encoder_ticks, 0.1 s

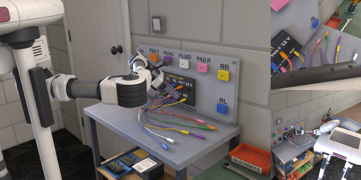R joints 85 90 -90 119 -135 97 96, 689 -331 131, 29 -64 -71, -91 -41 0, 24. Torso joints 598. Camera -344 -784 572, 79 51 -34, 52 -85 -7
3018,3067,1028,3399,515,3151,3142,24,598

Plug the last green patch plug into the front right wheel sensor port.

3042,3047,999,3361,490,3150,3163,24,598
